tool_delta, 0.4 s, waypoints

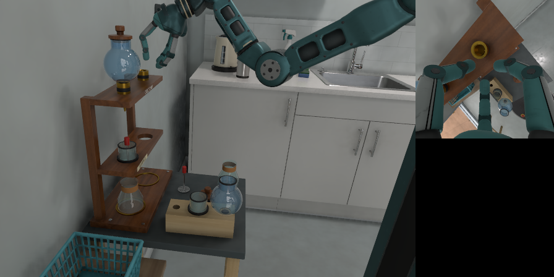R -146 149 911, -41 91 6, 90 40 17, 34, tips 0 -26 152, 22 13 152, -21 12 152. Camera 588, 2 40 92, 100 -5 0

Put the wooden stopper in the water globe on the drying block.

R466587534517504501497t500502499i497498499m504497498
